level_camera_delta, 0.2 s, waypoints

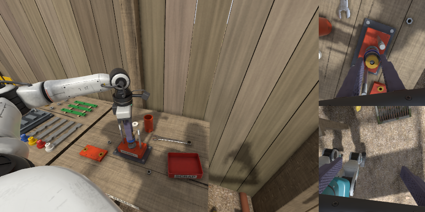R 354 183 -83, 0 100 0, 77 0 -64, 128. L -131 423 406, 0 100 0, 15 -1 -99, 36. Base. Camera 544, 0 56 83, 100 0 0

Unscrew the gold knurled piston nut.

R500500500 L500500500500515500506
